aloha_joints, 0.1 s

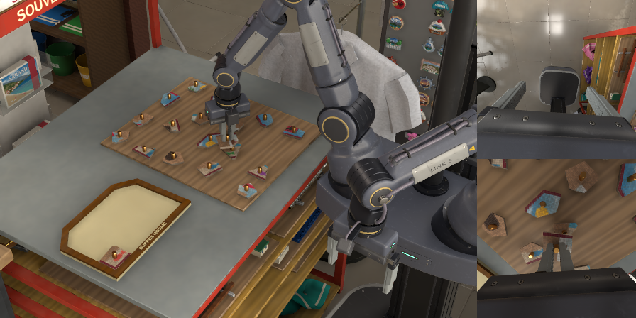R joints 83 5 7 121 -19 31 59, 112 -532 84, -6 -9 -99, -86 51 0, 11. L joints -30 28 -4 92 -17 70 34, 441 66 236, 0 0 -100, 0 -100 0, 110. Torso joints 528. Base. Camera 1308 477 1281, -60 -49 -63, -62 78 -1
[-0.521, 0.486, -0.063, 1.614, -0.301, 1.219, 0.593, 1.00, 1.452, 0.093, 0.119, 2.118, -0.333, 0.535, 1.032, 0.10, 0.528, 0.000, 0.000, 0.000]

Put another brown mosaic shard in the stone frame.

[-0.521, 0.486, -0.063, 1.614, -0.301, 1.219, 0.592, 1.00, 1.395, 0.115, 0.154, 2.092, -0.372, 0.547, 0.987, 0.00, 0.529, 0.000, 0.000, 0.000]
